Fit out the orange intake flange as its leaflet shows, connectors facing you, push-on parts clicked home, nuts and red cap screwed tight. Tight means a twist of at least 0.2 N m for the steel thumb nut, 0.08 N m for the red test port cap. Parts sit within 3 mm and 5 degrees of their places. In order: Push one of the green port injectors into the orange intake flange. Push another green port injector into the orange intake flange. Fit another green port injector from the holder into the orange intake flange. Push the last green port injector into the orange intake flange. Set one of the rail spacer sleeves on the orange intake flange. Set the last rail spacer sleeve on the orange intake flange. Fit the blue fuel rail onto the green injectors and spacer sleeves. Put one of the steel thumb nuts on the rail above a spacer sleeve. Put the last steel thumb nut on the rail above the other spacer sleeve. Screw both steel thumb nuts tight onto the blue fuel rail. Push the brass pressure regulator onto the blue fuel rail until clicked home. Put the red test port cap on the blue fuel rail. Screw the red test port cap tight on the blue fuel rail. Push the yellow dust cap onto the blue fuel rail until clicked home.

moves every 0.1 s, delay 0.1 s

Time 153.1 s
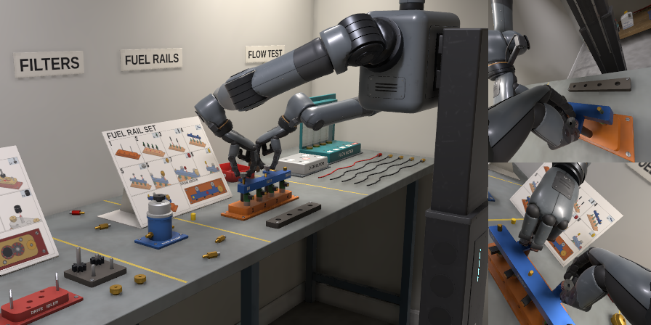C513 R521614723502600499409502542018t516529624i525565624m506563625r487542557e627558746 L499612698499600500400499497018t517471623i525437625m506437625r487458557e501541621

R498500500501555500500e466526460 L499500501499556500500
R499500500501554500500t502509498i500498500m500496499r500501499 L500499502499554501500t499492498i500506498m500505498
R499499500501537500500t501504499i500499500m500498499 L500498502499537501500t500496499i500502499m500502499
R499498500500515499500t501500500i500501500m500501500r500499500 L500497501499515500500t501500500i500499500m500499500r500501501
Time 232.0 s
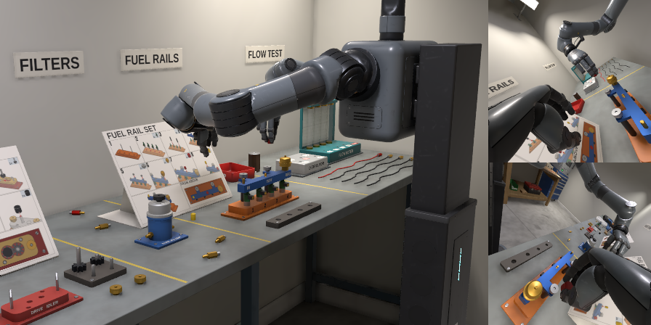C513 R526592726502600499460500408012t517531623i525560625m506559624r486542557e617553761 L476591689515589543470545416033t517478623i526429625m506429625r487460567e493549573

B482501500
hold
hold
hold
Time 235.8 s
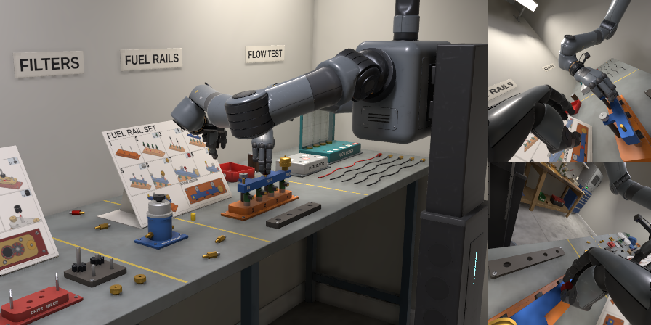C513 R519612705502600499485499401012t515531624i525559625m506559624r486543556e604563746 L480592684515589543471545416033t517478623i526429625m506429625r487460567e501549565

R501500500500552501500
R501500500500550501500
R501500499500531501500
R501500499500511501500
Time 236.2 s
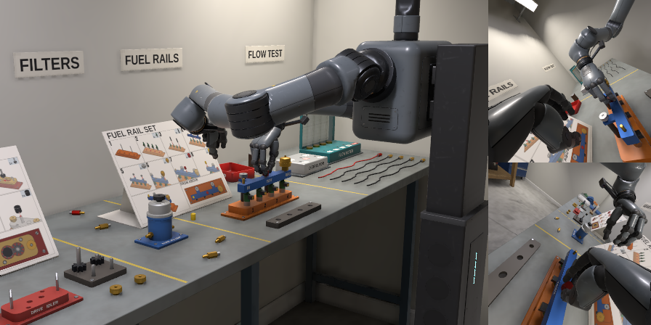C513 R519613704502600499425501434012t516532623i525559625m506560624r486543556e619568748 L480592684515589543471545416033t517478623i526429625m506429625r487460567e501549565

R501500500500502500500
hold
R501500500500503500500
R501500500500520500500
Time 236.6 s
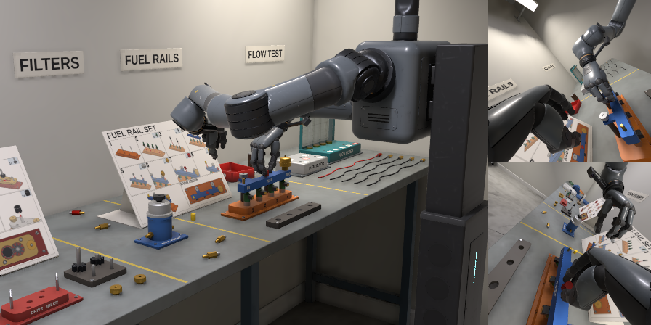C513 R519613704502600499419501442012t516532623i525559625m506560624r486543556e621569748 L480592684515589543471545416033t517478623i526429625m506429625r487460567e501549565

R501499499500537499500
R501499499501545499500
R500499499501548500500
R500499499501549501500
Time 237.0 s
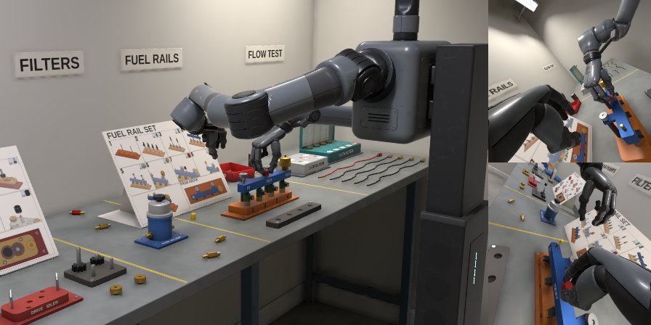C513 R519613704503600499401502484012t516532623i525560625m506561624r486543556e624576743 L480592684515589543471545416033t517478623i526429625m506429625r487460567e501549565

R500499499500548500500
R500499499500548500500
R500499499501548500500e471517466
R500499499501548500500
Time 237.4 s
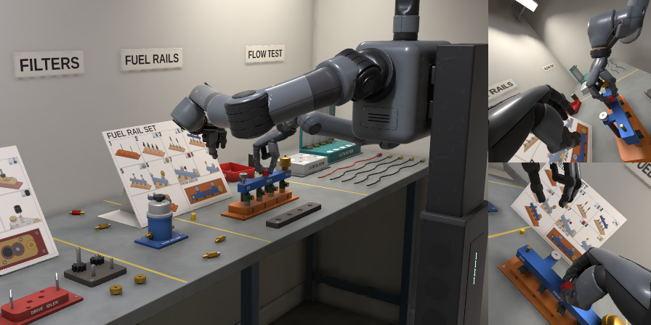C513 R518613704502600498416503554012t516532623i525560625m506560624r486543556e618588729 L480592685515589543471545416033t517478623i526429625m506429625r487460567e501549565

R500499499501545499500t502507498i500495498m500495498
R501498499501528499500t501502500i500498500m500499500
R501497499501510499500t500499500i500501500m500501500
R501497499i500501500m500501500
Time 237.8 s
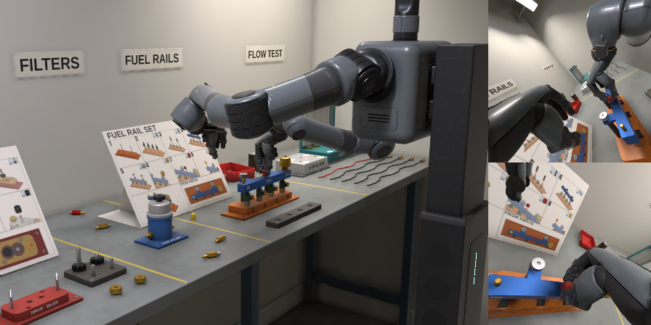C513 R518613704501600499460502592012t517531623i525560625m506561625r486543556e606592716 L480592684515589543471545416033t517478623i526429625m506429625r487460567e501549565

Rt500498500i500502500m500502500
Rt500497500i500502500m500502500
Rt500496500i501505500m500505500r500499502
Ri501506499r500498506
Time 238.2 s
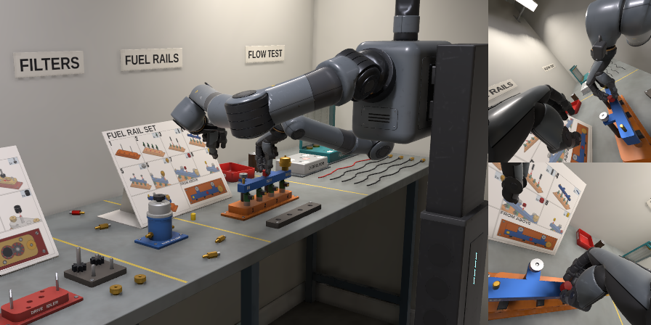C513 R518612704502600499462502592017t517529624i525563625m506563625r486543556e605592716 L480592684515589543471545416033t517478623i526429625m506429625r487460567e501549565

Ri500504499r500497506
R500500500500496500500i500501500r500498507
R501501500500477500500i500499500r500499505e516495522
R501502500500457500500
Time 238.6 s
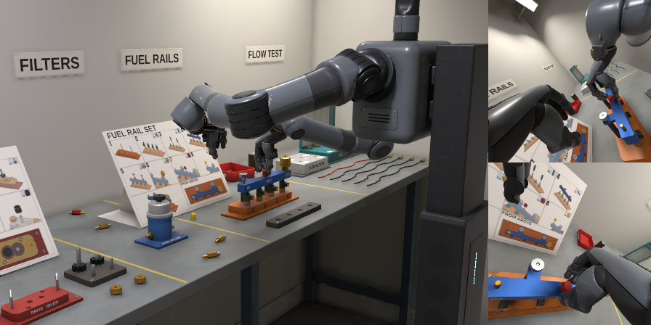C513 R518612704502600499460502591025t517526623i525568625m506568625r487540563e606592716 L480592684515589543471545416033t517478623i526429625m506429625r487460567e501549565

R502501501499447500500r500500502
R503500501499444500500e534479542
R502500501499444501500
R501500500499445500500
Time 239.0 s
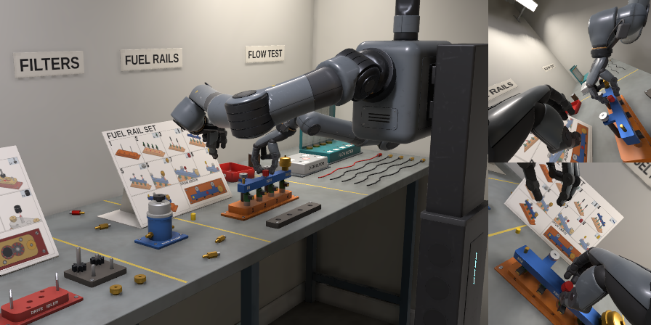C513 R519613704503600499409503542024t517526623i525567625m506568625r487540566e619586732 L481592684515589543471545416033t517478623i526429625m506429625r487460567e501549565

R500499500499445500500
R500499501499445500500
R500499503499445501500
R500499502499445500500e475473512
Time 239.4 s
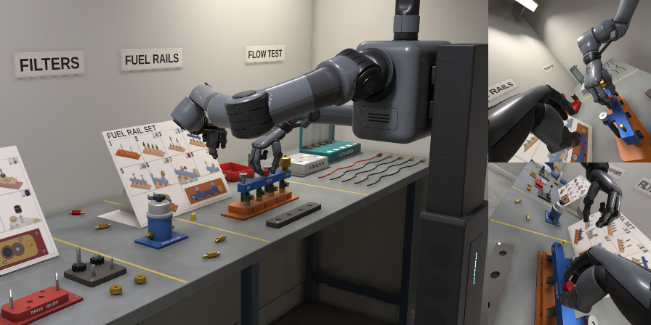C513 R519613704503600500408503460024t517526623i525567625m506568625r487540566e623571746 L480592684515589543471545416033t517478623i526429625m506429625r487460567e501549565

R500498501499445500500
R499498500498445500500
R499498500499445500500
R499499500499445499500t500503500i500497500m500496500
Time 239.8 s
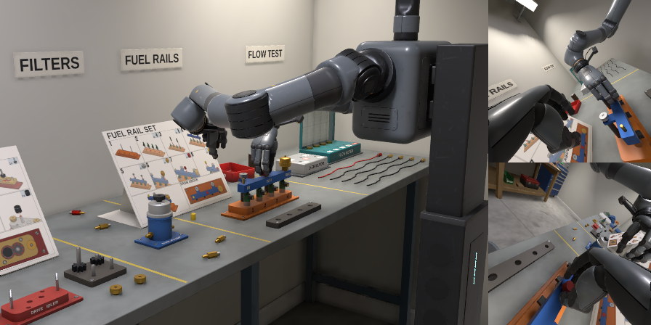C513 R519613705502600500467501406024t517526623i525567625m506568625r487540566e609562749 L480592684515589543471545416033t517478623i526429625m506429625r487460567e501549565

R499499500500444499500t500505500i500495500m500494500
R499498500500444499500
R499499499500445499500t500504500i500495500m500494499e455479474
R499499499500449500500t500504500i500495500m500494499e462468480
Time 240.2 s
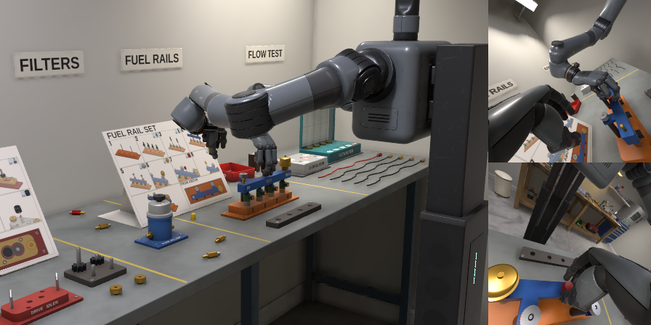C513 R519613705502600499548499412016t517530624i525563625m506563625r487540566e589557740 L480592684515589543471545416033t517478623i526429625m506429625r487460567e501549565

R500498500500467500500t500499500i500495500m500494500
R501498501500492499500t500503499i500498499m500499499e493490497
R501500501500521500500t500508497i500496498m500498498r500500498
R501500501501543500500t501513496i500496498m500498498r500500497
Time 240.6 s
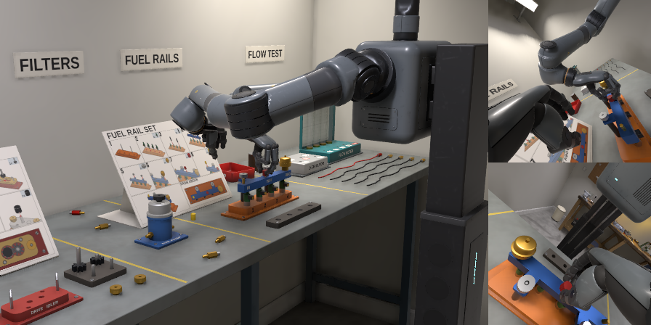C513 R519613705502600499582497443014t517529624i525561625m506559625r487540566e578548735 L480592684515589543471545416033t517478623i526429625m506429625r487460567e501549565

R501499500500553500500
R502499500500555500500i500495498m500496498r500500497
R502499500500555500500t502510498r500500497
R502499499500555500500m500495498
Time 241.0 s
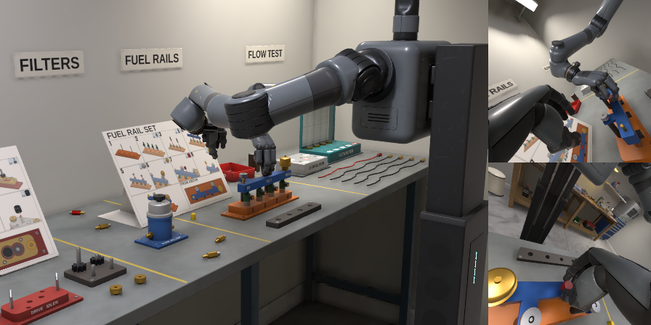C513 R519613705502600500514500401012t516532623i525561624m506560624r487540563e598553748 L480592685515589543471545416033t517478623i526429625m506429625r487460567e501549565

R502499499500554501500r500500497
R502499500500553501500
R502500499499551501500e537511506
R502500498499550501500r500501498e532523498
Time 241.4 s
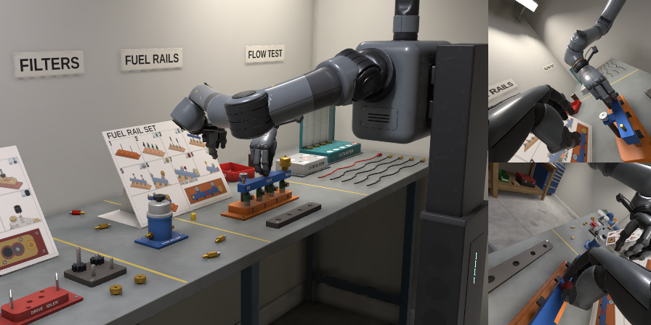C513 R519613705503600500446502416012t516532623i525562624m506560625r487540560e612554753 L480592684515589543471545416033t517478623i526429625m506429625r487460567e501549565

R501499498500551501500
R501499497500552501500
R501499497500553501500r500501499
R500499498501555500500
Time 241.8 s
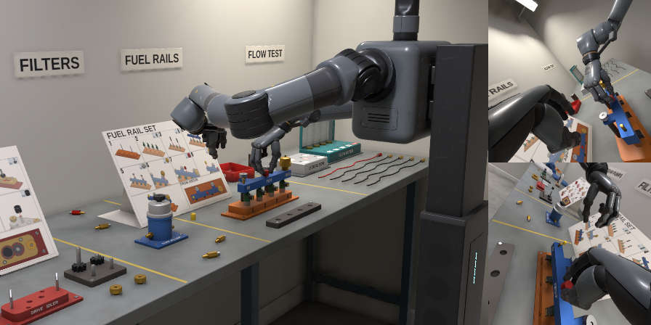C513 R519613704503600499403503477012t516533623i525562624m506561625r487541558e622565750 L480592685515589543471545416033t517478623i526429625m506429625r487460567e501549565

R500499498501555500500
R499499498501555501500
R499499499501555500500
R499499499501555500500t502508498r500501499e462520458
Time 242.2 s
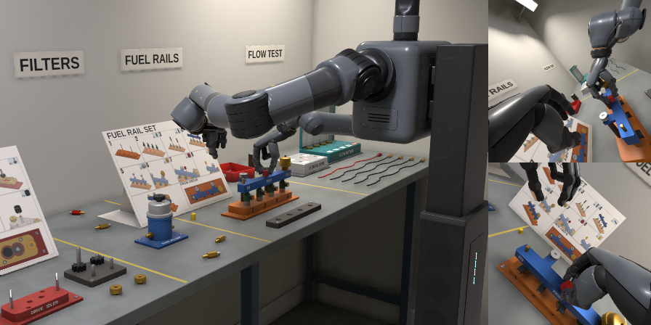C513 R519613704502600498424503564012t516532623i525562624m506560625r487542557e612583733 L480592684515589543471545416033t517478623i526429625m506429625r487460567e501549565

R500498499501541500500t501504499i500497499m500498499
R500497498501519499500t499500500i500501500m500501500r500499500
R500497499501505499500t500499500m500501500r500499501
Rt500498500i500502500m500501500
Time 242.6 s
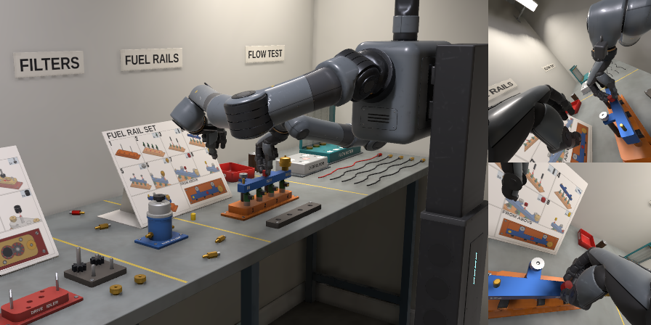C513 R518613704502600498462502592013t516532624i525562624m506561625r486542556e604586724 L480592684515589543471545416033t517478623i526429625m506429625r487460567e501549565

Rt500498500i500502500m500502500
Rt500497500i500503500m500503500
Rt500497500i500503500m500504500
Rt500497500i500501500
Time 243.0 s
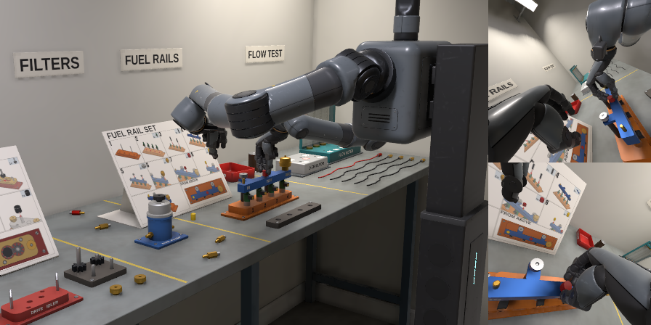C513 R518612704502600499462502592018t516529624i525565624m506564625r487542557e603586724 L480592684515589543471545416033t517478623i526429625m506429625r487460567e501549565

R501500500500495500500i500501500r500499504
R501501500500475500500t501499500r500499505
R501502500500455500500r500499506e531484538
R502501500500446500500r500500505
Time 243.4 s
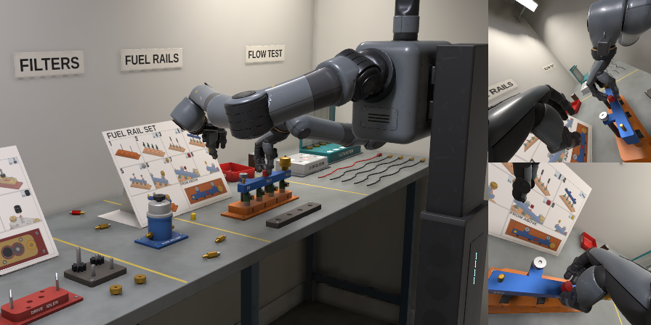C513 R518613704502600499440502580023t516527624i525567625m506567625r487541561e610583732 L480592684515589543471545416033t517478623i526429625m506429625r487460567e501549565

R502499501499444500500r500500504
R501499501499445500500
R501499500499445501500e519463532
R501500500499446501500r500500501
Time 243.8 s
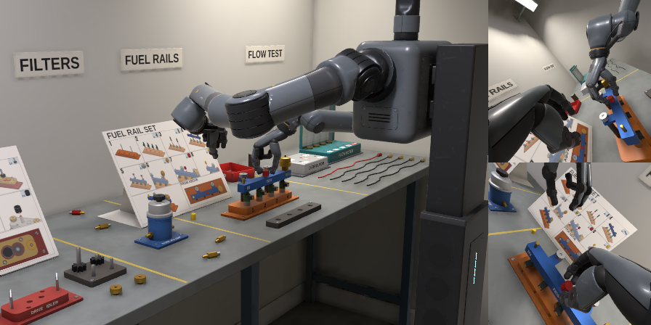C513 R519613704503600500402503520024t517527624i525567625m506567625r487541566e620574743 L481592685515589543471545416033t517478623i526429625m506429625r487460567e501549565

R501499501499447500500
R500500502499449500500
R499499502499450500500e477475506
R499499502499449500500
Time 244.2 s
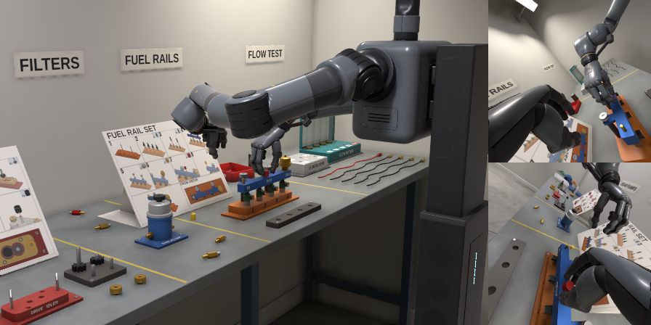C513 R520614704503600500417502444024t517527624i525567625m506567625r487541567e619557753 L480592684515589543471545416033t517478623i526429625m506429625r487460567e501549565

R500499500499448500500
R500499499499447499500
R499498499499445499500t500501500i500499500m500498499
R499498500499444499500t500505500i500495500m500494499
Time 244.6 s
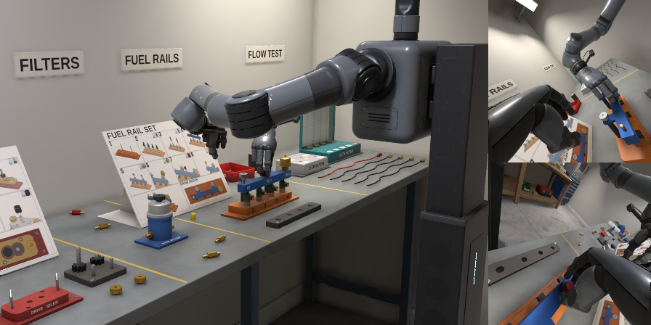C513 R520614705502600500481500402024t517527624i525567625m506567625r487541567e605553751 L480592684515589543471545416033t517478623i526429625m506429625r487460567e501549565

R499499500500444499500
R499499499500444499500t500505500i500495500m500495500
R499499499500446500500t500505500i500495500m500501500e460487471
R500499500500461500500t499500500i500495500
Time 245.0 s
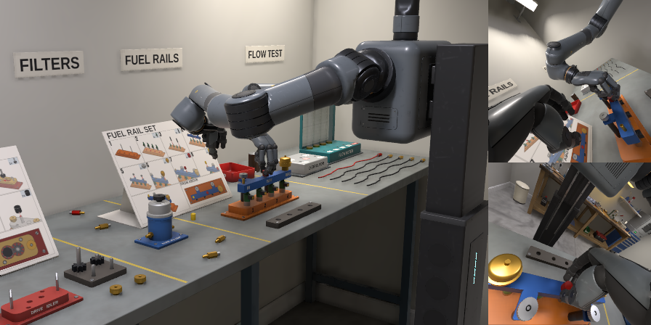C513 R519613705502600499560498420015t517531624i525562625m506562624r487541567e585551740 L480592684515589543471545416033t517478623i526429625m506429625r487460567e501549565

Rt500503499i500499500m500499500e490491493
R501500500501512499500t500507497i500497498m500496499r500500498e503493506
R501500500501538500500t501510497i500497498m500495499r500500497
R501500500500551500500t501507498i500497499m500497499
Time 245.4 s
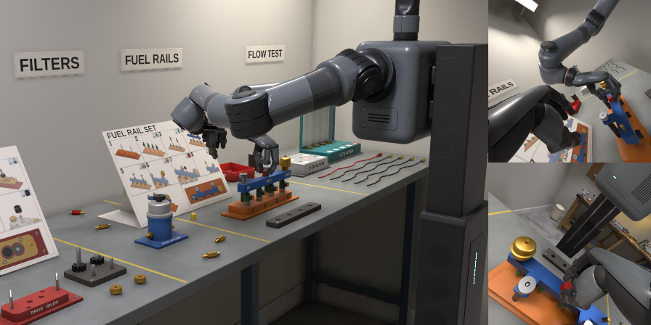C513 R519613705502600499578498437014t517531624i525561625m506561624r487541566e579547737 L480592684515589543471545416033t517478623i526429625m506429625r487460567e501549565

R502500500499555500500t501507498r500500497
R502500499499555500500t501508498i500496499m500497499r500500497
R502500499500555500500t501509498m500496499
R502500499500553500500t502510497i500495498m500496498r500500497
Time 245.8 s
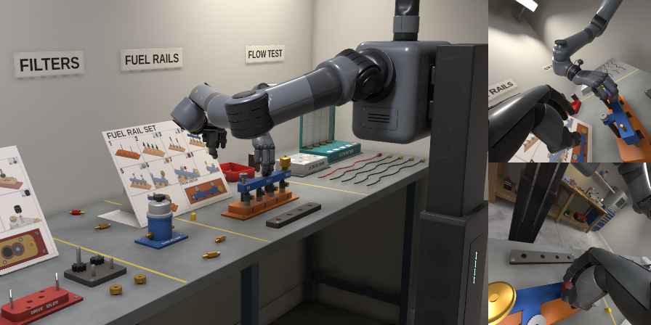C513 R519613705503600500499500400012t516532623i525561625m506561624r487541562e601551751 L480592684515589543471545416033t517478623i526429625m506429625r487460567e501549565

R501500499500551501500m500495498e540495517
R501501499500550501500r500500497e536500511
R502500499500548501500r500501497e534521501
R501500498500548501500e528534493
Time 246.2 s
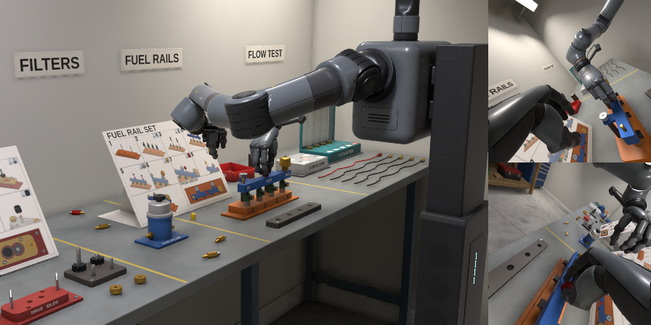C513 R519614705503600500436502423012t516533623i525561624m506561624r487541559e614550755 L480592684515589543471545416033t517478623i526429625m506429625r487460567e501549565

R501500498500550501500
R501500498500552501500r500501499
R500500498501553500500
R500499498501555500500
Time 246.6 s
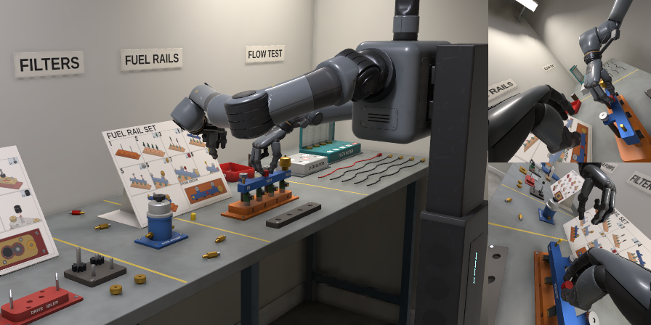C513 R519613704503600498401502488012t516533623i525562624m506561624r487542557e622565750 L480592685515589543471545416033t517478623i526429625m506429625r487460567e501549565

R500500499501556500500
R499500499501555500500e467524467
R499499499502555500500
R500499499502550500500t502506499i500496499m500496499e464516463
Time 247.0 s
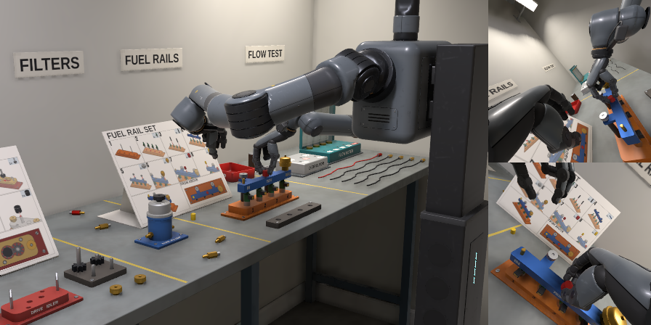C513 R519613704502600498424503564012t517533623i525562624m506561624r486542556e613579737 L480592684515589543471545416033t517478623i526429625m506429625r487460567e501549565

R500498499501530499500t500502500i500499500m500499500
R500497499501510499500t500499500i500501500m500501500
Ri500501500m500501500
Rt500498500i500502500m500502500
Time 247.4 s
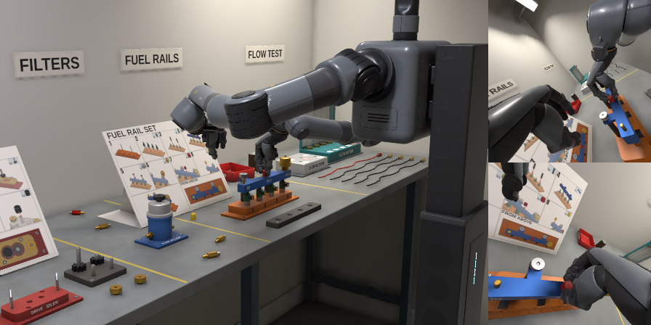C513 R518613704502600499461502592014t516532623i525562625m506562625r486542556e603584727 L480592684515589543471545416033t517478623i526429625m506429625r487460567e501549565

Rt500498500i500503500m500502500
R500500500t500497500i500503500m500503499
hold
Rr500500501
